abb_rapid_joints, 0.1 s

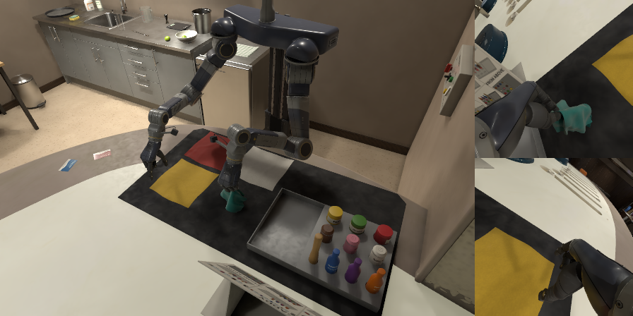R joints 33 41 -58 74 35 -59 10, 604 -137 77, -2 12 -99, 97 25 1, 58, tips 15 -3 125, 15 97 126, 7 43 74, -10 40 66, -22 39 60. L joints 36 31 -50 99 13 -98 31, 489 204 119, -24 -5 -97, -94 -22 24, 0, tips 14 -39 125, 16 -52 126, 6 -45 62, -10 -43 56, -22 -42 51. Torso joints 791. Base. Camera 1011 797 989, -51 -53 -67, -69 72 -4
T_ROB_R: MoveAbsJ [32.9,41.4,-58.0,74.1,35.2,-59.4,10.3], vmax, fine, tool0;
T_ROB_R: g_MoveTo 58.2;
T_ROB_R: Set_thumb [15.2,-3.0,124.6];
T_ROB_R: Set_index [15.4,97.0,125.8];
T_ROB_R: Set_middle [6.5,43.4,74.4];
T_ROB_R: Set_ring [-10.0,39.9,65.9];
T_ROB_R: Set_little [-21.7,39.1,59.6];
T_ROB_L: MoveAbsJ [36.4,31.2,-49.9,98.8,13.1,-98.0,31.1], vmax, fine, tool0;
T_ROB_L: g_MoveTo 0.0;
T_ROB_L: Set_thumb [14.3,-39.4,124.8];
T_ROB_L: Set_index [16.4,-52.3,125.9];
T_ROB_L: Set_middle [6.2,-44.8,62.4];
T_ROB_L: Set_ring [-10.1,-42.6,55.6];
T_ROB_L: Set_little [-22.0,-41.9,50.7];
Set_torso [790.8];
Set_base [0.0,0.0,0.0];

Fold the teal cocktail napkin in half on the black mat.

T_ROB_R: MoveAbsJ [32.9,41.4,-58.0,74.0,35.2,-59.3,10.3], vmax, fine, tool0;
T_ROB_R: Set_thumb [15.3,-3.3,124.6];
T_ROB_R: Set_index [15.4,97.2,125.8];
T_ROB_R: Set_middle [6.5,43.4,74.5];
T_ROB_R: Set_ring [-10.0,40.0,65.6];
T_ROB_R: Set_little [-21.4,39.2,59.5];
T_ROB_L: MoveAbsJ [36.6,32.4,-50.8,95.1,13.9,-94.6,31.2], vmax, fine, tool0;
T_ROB_L: g_MoveTo 0.5;
T_ROB_L: Set_thumb [17.9,-63.5,114.5];
T_ROB_L: Set_index [21.5,-28.2,114.7];
T_ROB_L: Set_middle [6.3,-44.8,62.4];
T_ROB_L: Set_ring [-10.6,-42.1,56.0];
T_ROB_L: Set_little [-21.6,-41.6,50.9];
